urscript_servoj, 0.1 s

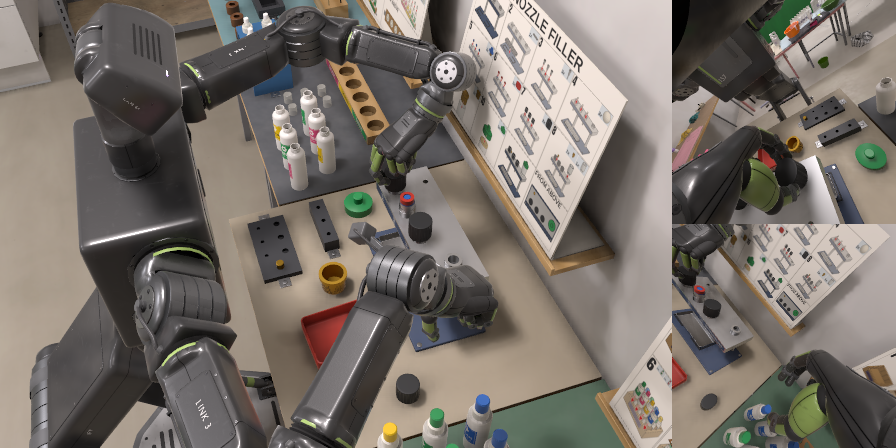R joints 143 82 -119 126 -86 71 -155, 392 -296 316, -1 0 -100, 94 34 -1, 45, tips 15 17 124, 24 77 125, 7 77 125, -10 40 66, -21 39 60. L joints 94 22 -91 70 126 -109 -115, 451 110 216, 1 0 -100, 98 20 1, 32, tips 16 -23 124, 25 -69 126, 6 -70 125, -10 -43 56, -22 -42 51. Torso joints 389. Base. Camera 126 -814 1151, 15 66 -74, 96 -27 -5
servoj([2.4932, 1.4268, -2.0756, 2.1968, -1.4928, 1.2454, -2.7008]) # right
rq_move(135) # right
set_thumb([0.015, 0.017, 0.124]) # right
set_index([0.024, 0.077, 0.125]) # right
set_middle([0.007, 0.077, 0.125]) # right
set_ring([-0.010, 0.040, 0.066]) # right
set_little([-0.021, 0.039, 0.060]) # right
servoj([1.6323, 0.3857, -1.5920, 1.2146, 2.1965, -1.8979, -2.0062]) # left
rq_move(170) # left
set_thumb([0.016, -0.023, 0.124]) # left
set_index([0.025, -0.069, 0.126]) # left
set_middle([0.006, -0.070, 0.125]) # left
set_ring([-0.010, -0.043, 0.056]) # left
set_little([-0.022, -0.042, 0.051]) # left
set_torso([0.389])
set_base([0.000, 0.000, 0.0000])

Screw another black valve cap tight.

servoj([2.4929, 1.4281, -2.0759, 2.1975, -1.4929, 1.2453, -2.7013]) # right
servoj([1.6347, 0.3735, -1.5978, 1.2065, 2.1963, -1.9090, -2.0159]) # left
rq_move(210) # left
set_thumb([0.016, -0.057, 0.112]) # left
set_index([0.022, -0.051, 0.120]) # left
set_middle([0.006, -0.053, 0.119]) # left
set_ring([-0.011, -0.043, 0.056]) # left
set_little([-0.022, -0.041, 0.051]) # left
